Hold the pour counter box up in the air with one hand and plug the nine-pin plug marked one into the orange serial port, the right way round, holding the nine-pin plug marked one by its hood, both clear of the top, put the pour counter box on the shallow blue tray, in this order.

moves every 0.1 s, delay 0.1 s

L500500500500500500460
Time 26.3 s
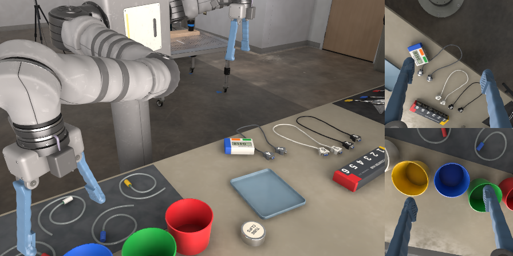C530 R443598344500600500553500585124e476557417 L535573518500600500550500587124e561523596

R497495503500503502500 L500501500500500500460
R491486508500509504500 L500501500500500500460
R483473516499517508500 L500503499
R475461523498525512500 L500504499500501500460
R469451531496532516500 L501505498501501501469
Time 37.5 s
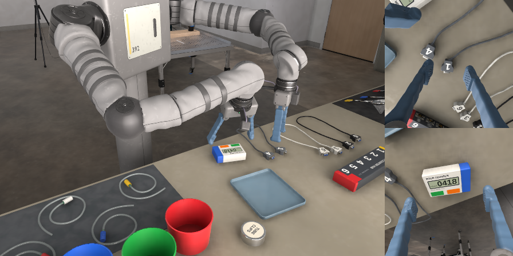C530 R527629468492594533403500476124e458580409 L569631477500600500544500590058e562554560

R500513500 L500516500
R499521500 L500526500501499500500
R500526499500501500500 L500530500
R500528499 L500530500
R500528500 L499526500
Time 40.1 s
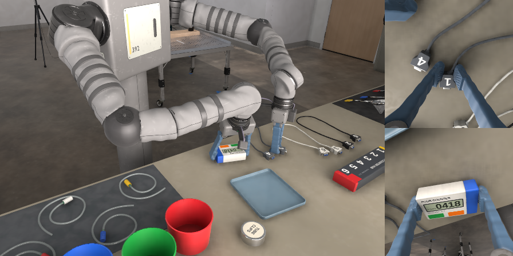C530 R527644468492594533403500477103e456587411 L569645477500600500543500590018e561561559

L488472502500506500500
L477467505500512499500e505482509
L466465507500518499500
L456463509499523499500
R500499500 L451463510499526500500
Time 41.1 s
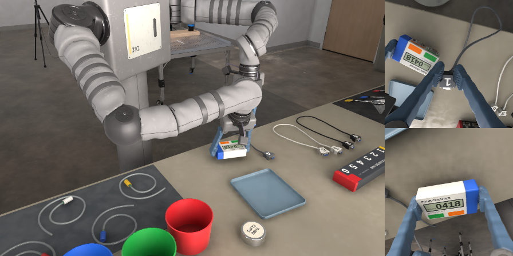C530 R527637467492594533403500477103e457584410 L537620483503600496586500551018e563545564

R523451487500493500500 L462492508499520500500e499497495
R528458484500491500500 L477496505500513500500
R527467485500492500500
R518480490500494500500 L496499501
L499500500500500501500
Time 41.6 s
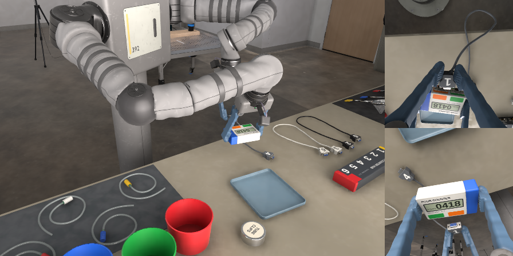C530 R537621462488594532406500467103e467570411 L527618485502600495594499534018e563544562

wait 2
L500500500
hold
L500500500
L501502498499502499500
L501504497497503498500
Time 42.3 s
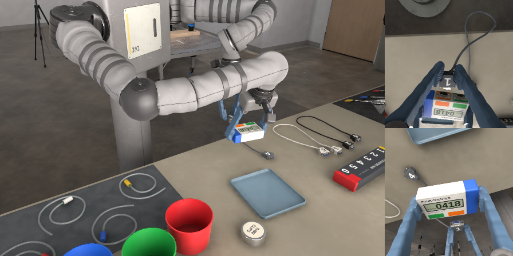C530 R537620462488594532406500466103e467569412 L527618485502600495594500534018e563544562

L502506495496505497500
L502506494495506497500
L502506493495506497500
L502506493495506498500
L503505492496504498500
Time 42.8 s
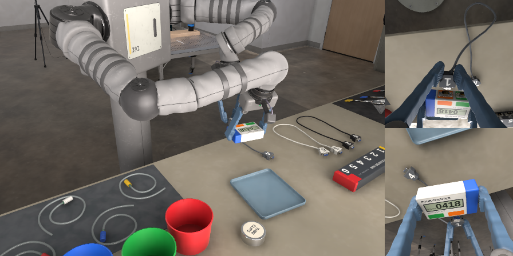C530 R537621462488594532406500466103e467569412 L527621483505599489596498527018e563545563

L503503493
L502502494499501499500
L501501496
hold
hold
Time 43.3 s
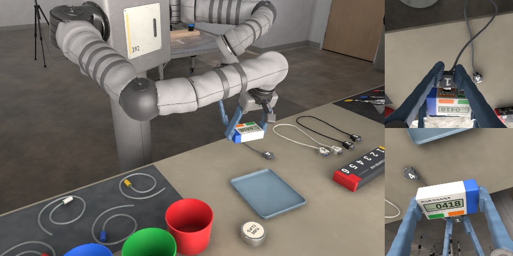C530 R537621462488594532406500466103e467569412 L528622480506599487597497525018e563546562

hold
L500499499
L501499497499500500500
L501499496
L501500496
L501500497
L502500496
